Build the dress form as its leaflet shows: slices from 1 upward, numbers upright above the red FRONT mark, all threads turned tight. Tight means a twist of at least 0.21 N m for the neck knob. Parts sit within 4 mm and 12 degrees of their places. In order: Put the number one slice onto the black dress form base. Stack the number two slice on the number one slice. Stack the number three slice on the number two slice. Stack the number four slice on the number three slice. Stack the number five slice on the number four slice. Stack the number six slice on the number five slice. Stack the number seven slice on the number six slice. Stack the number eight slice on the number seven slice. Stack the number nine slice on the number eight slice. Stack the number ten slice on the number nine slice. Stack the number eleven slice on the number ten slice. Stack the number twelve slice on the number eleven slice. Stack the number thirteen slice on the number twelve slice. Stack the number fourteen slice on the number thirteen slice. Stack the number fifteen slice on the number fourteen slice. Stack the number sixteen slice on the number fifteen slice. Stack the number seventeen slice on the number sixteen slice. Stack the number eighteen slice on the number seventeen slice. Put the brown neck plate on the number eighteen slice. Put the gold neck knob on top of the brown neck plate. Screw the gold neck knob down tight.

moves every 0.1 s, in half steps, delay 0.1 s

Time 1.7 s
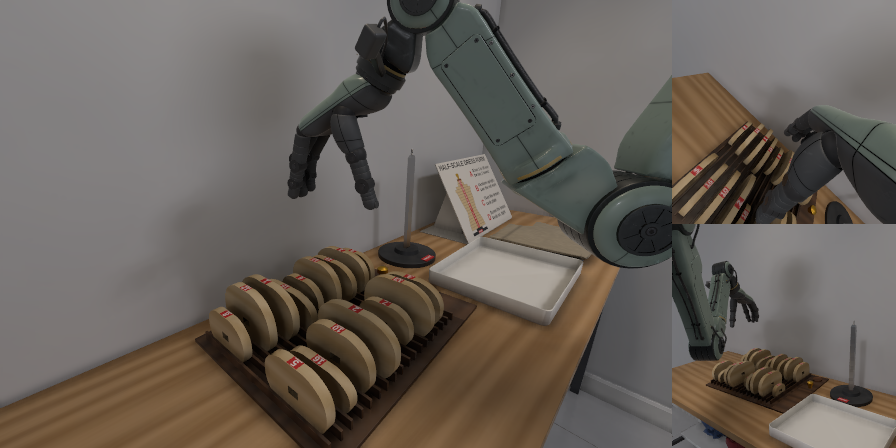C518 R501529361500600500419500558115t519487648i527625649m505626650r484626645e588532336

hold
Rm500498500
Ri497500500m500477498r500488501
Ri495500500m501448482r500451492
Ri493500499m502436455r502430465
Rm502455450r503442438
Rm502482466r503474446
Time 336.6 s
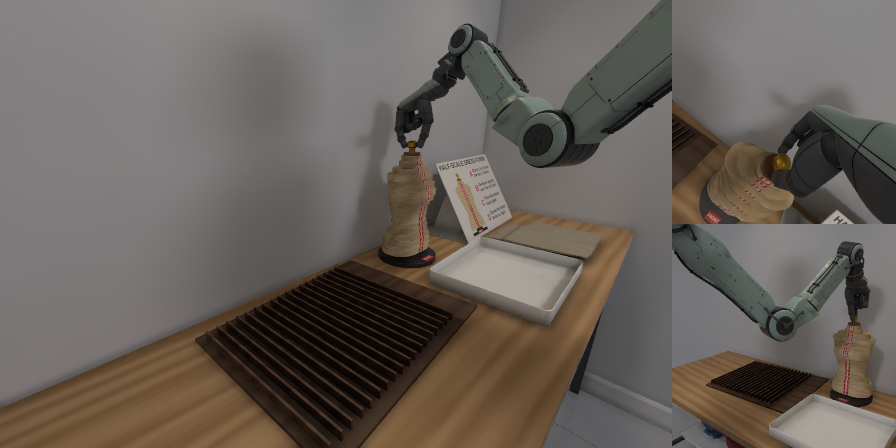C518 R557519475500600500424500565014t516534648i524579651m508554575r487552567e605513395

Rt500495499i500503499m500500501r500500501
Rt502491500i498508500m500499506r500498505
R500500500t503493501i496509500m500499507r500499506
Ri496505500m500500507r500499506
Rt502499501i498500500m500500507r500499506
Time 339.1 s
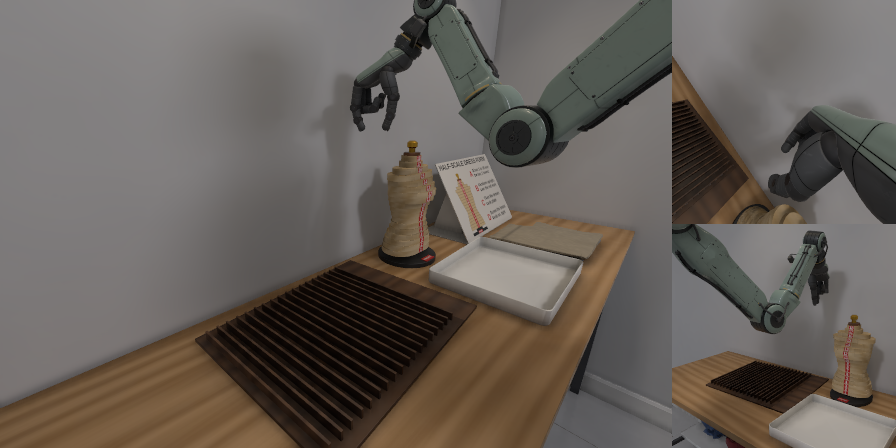C518 R523505441500600501408500540025t519526649i520587650m508552589r487548580e586512386

R489500483
R496500493
hold
hold
hold
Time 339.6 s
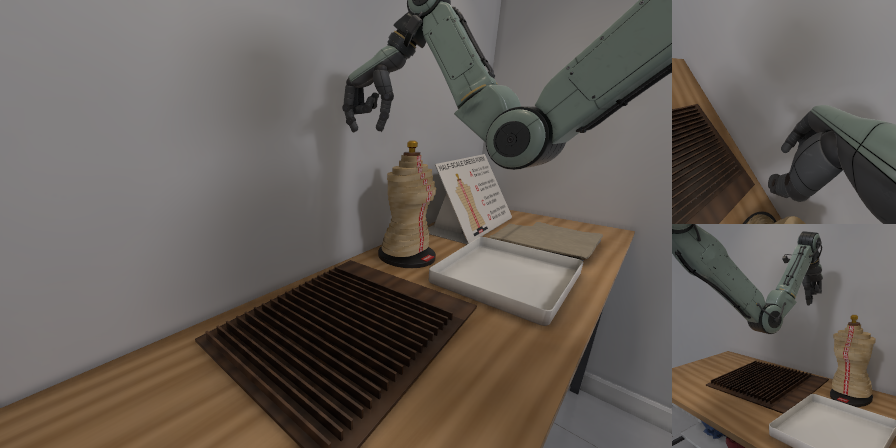C518 R521505438501600500407501537025t519526649i520587650m508552589r487548580e585512386

hold
hold
hold
hold
hold
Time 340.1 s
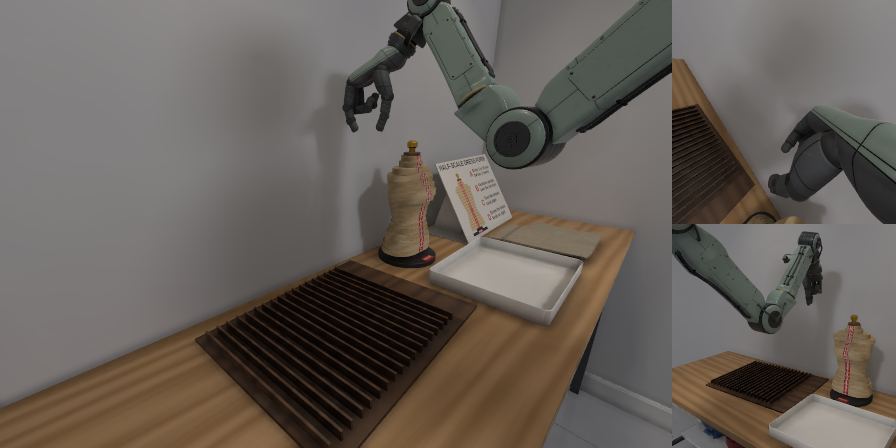C518 R521505438501600500407501537025t519526649i520587650m508552589r487548580e585512386

done
